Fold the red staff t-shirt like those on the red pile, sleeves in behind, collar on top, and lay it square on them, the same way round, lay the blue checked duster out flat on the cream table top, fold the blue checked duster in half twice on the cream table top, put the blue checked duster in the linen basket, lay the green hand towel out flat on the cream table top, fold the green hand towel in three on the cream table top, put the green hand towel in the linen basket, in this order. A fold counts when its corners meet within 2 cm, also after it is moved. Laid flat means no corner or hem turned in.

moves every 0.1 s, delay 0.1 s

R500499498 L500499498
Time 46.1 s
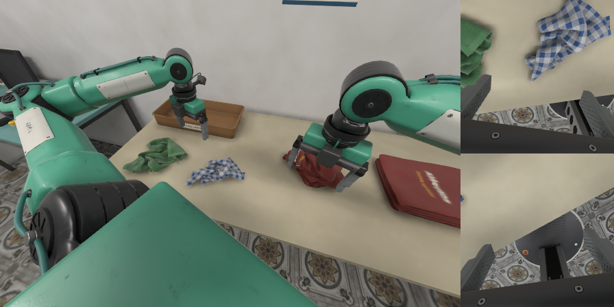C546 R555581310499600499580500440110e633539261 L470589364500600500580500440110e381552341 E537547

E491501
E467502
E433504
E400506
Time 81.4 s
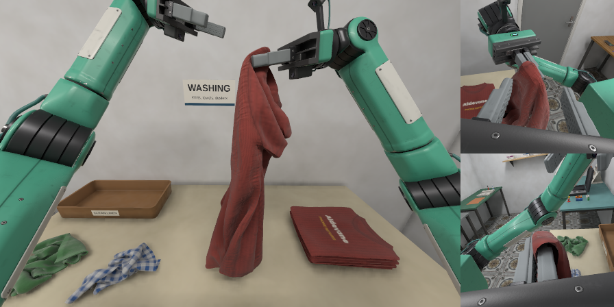C522 R513485340404517478478500598003e614548319 L496468350585534459457500410060e420520320 E500522

L480491507
L481492506
L483493505
L486494504
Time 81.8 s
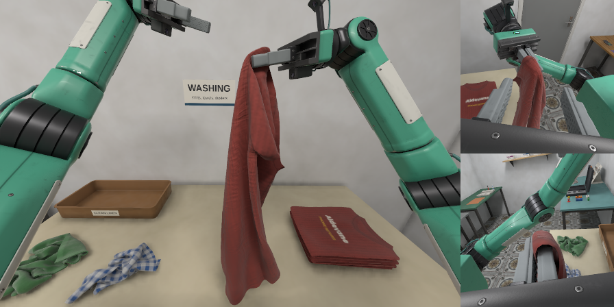C522 R513485340404517478478500598003e614548319 L487464355585534459457500410060e422515318 E500522

L490496502
L495498500
hold
hold
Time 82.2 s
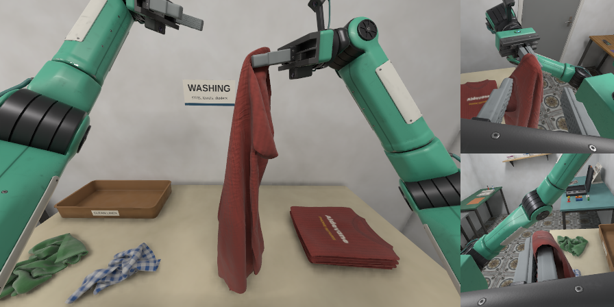C522 R513485340404517478478500598003e614548319 L483462356585534459457500410060e424512317 E500522

hold
hold
hold
hold
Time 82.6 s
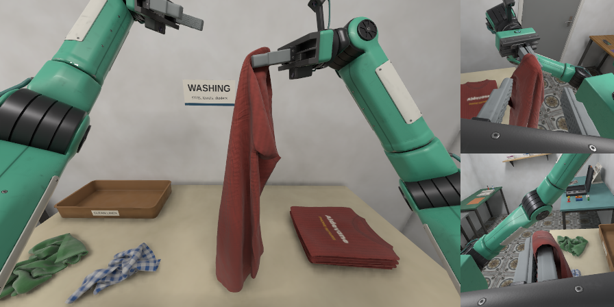C522 R513485340404517478478500598003e614548319 L483462356585535459457500410060e424512317 E500522

L500500498
hold
hold
R501496501503503497500 L496503498500499499500
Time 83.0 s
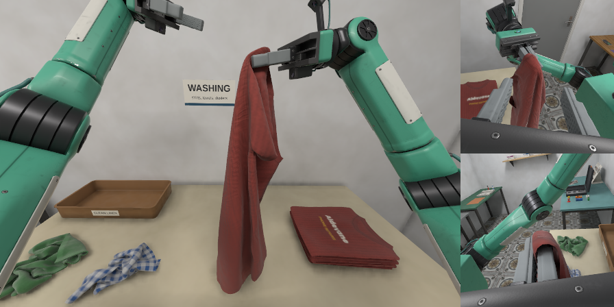C522 R513485340404517478478500598003e614548319 L483462356585535460457500410060e424512317 E500522

R502494503506505495500 L492508498500497499500e481514505
R503492505508508492500 L486514499500496499500e472520505
R503491507510510490500 L483517499500496498500
R505490508511510489500 L482519499499496498500
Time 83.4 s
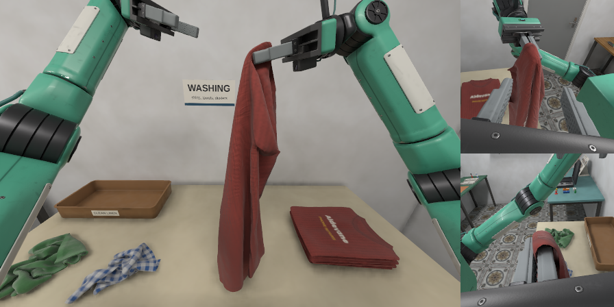C522 R514483342404527489486493599003e615543318 L480467357587533463461501408060e416518318 E500522

R506490509511510490500 L483519499499496499500
R507489509512510490500 L484518500500496499500
R507489508512511490500 L485518499500496499500
R507489507511511490500e500474488 L484518499500496499500
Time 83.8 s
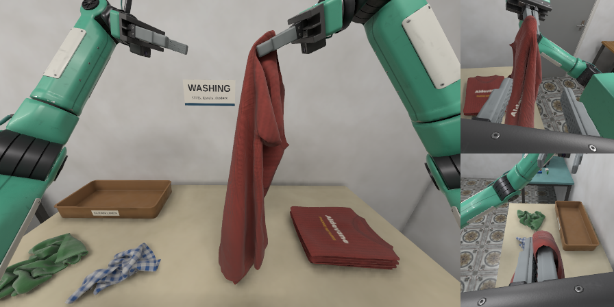C522 R517479346410542508498477597003e615531314 L473475357590531469467501406060e404529319 E500522

R507489508511511489500 L483518499499496499500
R507488508511510489500 L483518500499496498500e477521494
R507488508511510490500 L484518500500496498500
R507488509512510490500 L484518500500496499500
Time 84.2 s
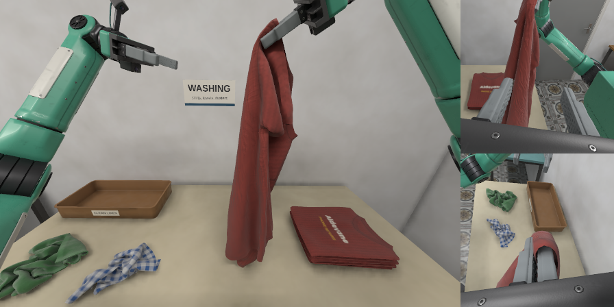C522 R520475351420553529508461592003e615520309 L466484358592529474473500404060e393538317 E500522

R508488508512510490500 L485519500500496499500
R508488508511511490500 L486521500500496499500
R508487508511511489500 L487523500499496499500
R507488509511510489500 L489527501499495499500e480524489
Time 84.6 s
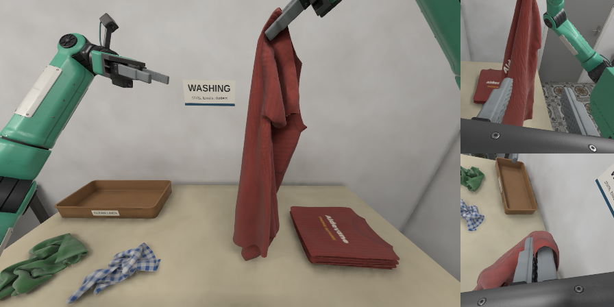C522 R523470355435557550514445582003e613512304 L459493358594527480479501402060e384547314 E500522

R507488509511510489500 L492530502500495498500e480525488
R507489509510510489500 L495534503500495498500e481528487
R507488510509509489500 L497538503500494498500e482530487
R507488511509509489500 L499541504500494498500e482529486
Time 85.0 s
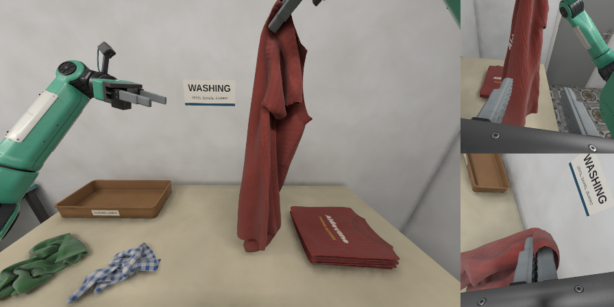C522 R525465360453558566515431571003e609504300 L456507360596524487487500401060e375558309 E500522

R506488510509510489500 L500543504500494498500
R506488509509510489500 L501544504500494499500
R507488509509510489500 L500543504500494499500
R507488510509509488500 L501544504500495498500e488525483
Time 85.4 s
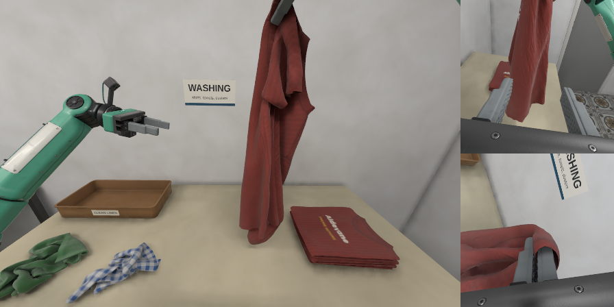C522 R528461365473555579511420559003e604497297 L456526362598521496496500400060e368570301 E500522

R507488510509509489500 L501543504500495498500
R506489509509509489500e490489494 L501541504500495499500
R506489507508508490500 L501537503500495499500
R506490505507506492500 L501529502500496499500
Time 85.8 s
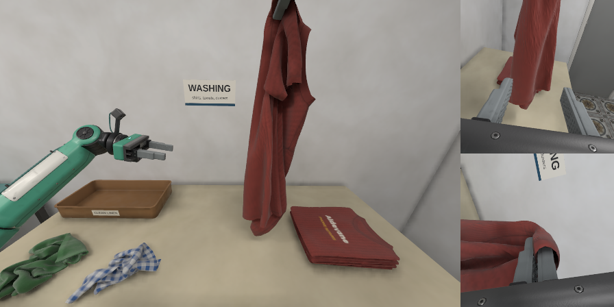C522 R530457370493547588504412548003e599492294 L456545365598518504504500400060e363581294 E500522

R505493503505505495500 L502521501500497499500
R504496501503503497500 L502511501
hold
hold
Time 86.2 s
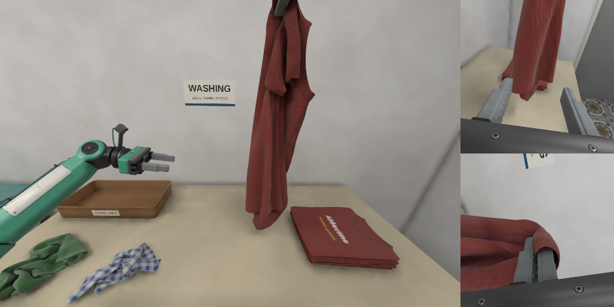C522 R531454372501542591500409542003e597490293 L456553366598517508508500400060e361586290 E500522

R502499498
hold
hold
R502499499
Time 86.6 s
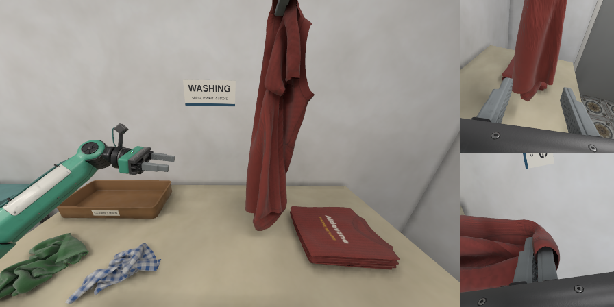C522 R531454372501542591500409542003e597490293 L456553366598517508508500400060e361586290 E500522

R503499499 L502498499
hold
hold
R502499498
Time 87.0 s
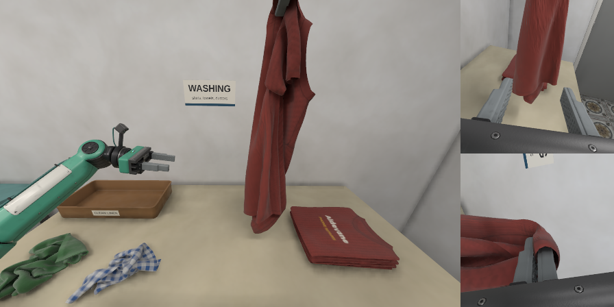C522 R532454372501542591500409542003e597490293 L456552366598517508508500400060e361586290 E500522

hold
hold
hold
hold
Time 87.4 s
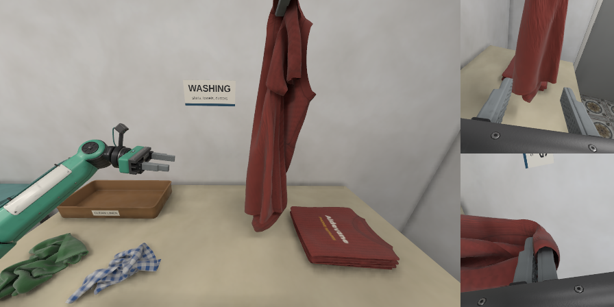C522 R532454372501542591500409542003e597490293 L456552366598517508508500400060e361586290 E500522

hold
hold
hold
hold
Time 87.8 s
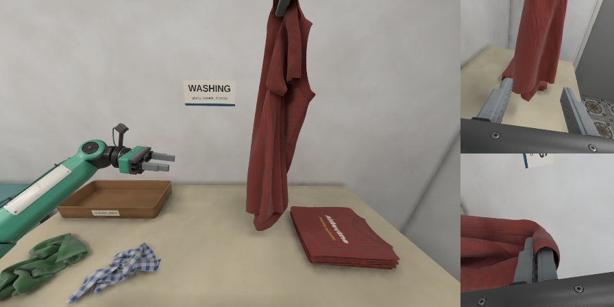C522 R532454372501542591500409542003e597490293 L456552366598517508508500400060e361586290 E500522

hold
hold
hold
hold
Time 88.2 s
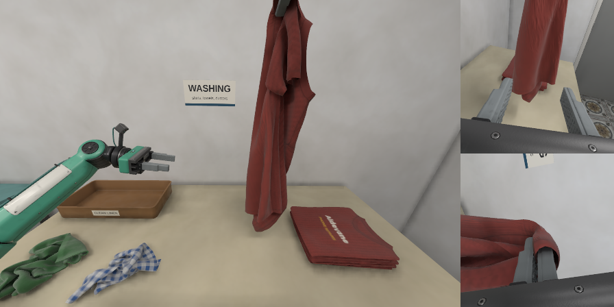C522 R532454372501542591500409542003e597490293 L456552366598517508508500400060e361586290 E500522

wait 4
R501500498
Re502499502 Le500497500
hold
R502499498e504495503 Le500495498
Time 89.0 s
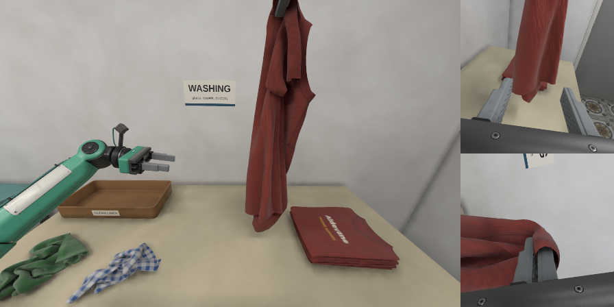C522 R532455372501542591500409542003e598491293 L456553366598517507508500400060e361586290 E500522

Re506494503 Le500494498
Re507493504 L501500499e500493497
Re507493505 Le500493497
R502500499e508492504 Le500492497
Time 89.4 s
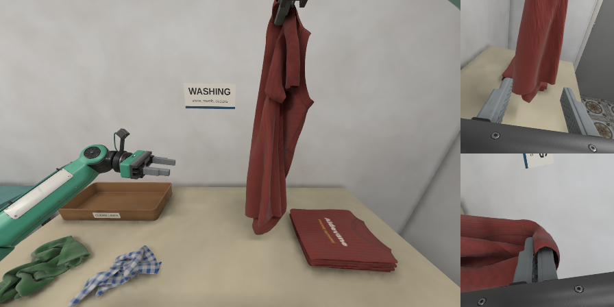C522 R532459372501542591500409542003e600492294 L456557366598517508508500400060e360587288 E500522

Re508491504 Le500491497
Re508490505 Le500490497
R501499498e509489505 Le500489496
Re509488505 Le501489496
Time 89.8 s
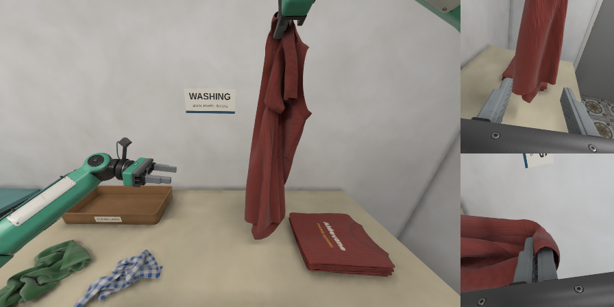C522 R532467372501542591500409542003e604495295 L456564366598517508508500400060e360590286 E500522

Re509488505 Le501488496
Re508488505 Le501487496
Re508488504 Le501488496
Re507488504 Le501488497
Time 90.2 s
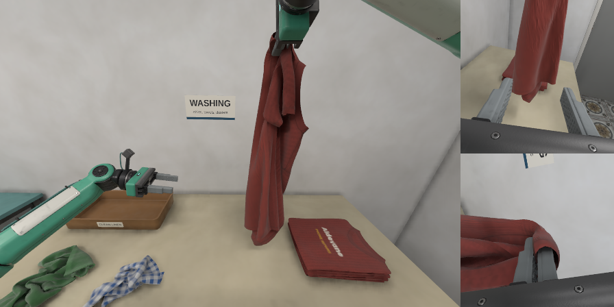C522 R532476372501542591500409542003e608499296 L456574366598517508508500400060e360594284 E500522

Re507489504 Le501488497
Re506489505 Le502489497
R501499499e506488505 Le502488497
Re506487504 Le502487497
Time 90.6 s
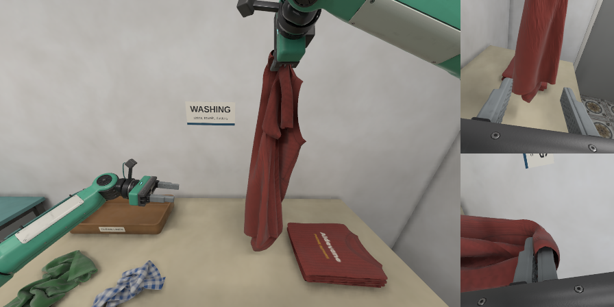C522 R532485372501542591500409542003e612502297 L456583366598517508508500400060e360597282 E500522

Re506488504 Le502487497
Re506488504 Le503488498
Re506488504 L502499498e503488498
Re505489504 Le503488498
